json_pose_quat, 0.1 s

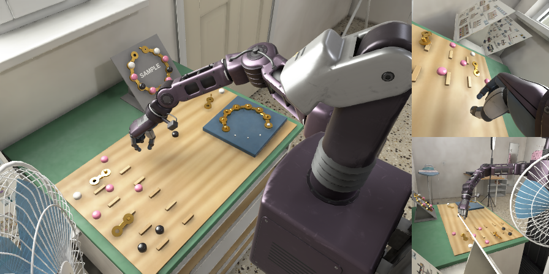R 592 -90 62, -1 0 -100, 60 80 -1, 9, tips 13 24 105, 13 55 106, 5 36 62, -8 34 56, -18 33 50. Base. Camera 11 304 793, 45 -53 -71, -77 -64 0
{"arm": {"position": [0.592, -0.090, 0.062], "rotation": [0.006, -0.317, -0.948, 0.003], "gripper": 0.009, "thumb": [0.013, 0.024, 0.105], "index": [0.013, 0.055, 0.106], "middle": [0.005, 0.036, 0.062], "ring": [-0.008, 0.034, 0.056], "little": [-0.018, 0.033, 0.050]}, "base": [0.000, 0.000, 0.000]}

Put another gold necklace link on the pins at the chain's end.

{"arm": {"position": [0.616, -0.036, 0.061], "rotation": [0.001, -0.362, -0.932, 0.001], "thumb": [0.013, 0.023, 0.104], "index": [0.012, 0.055, 0.106], "middle": [0.005, 0.036, 0.063], "ring": [-0.008, 0.033, 0.055]}}
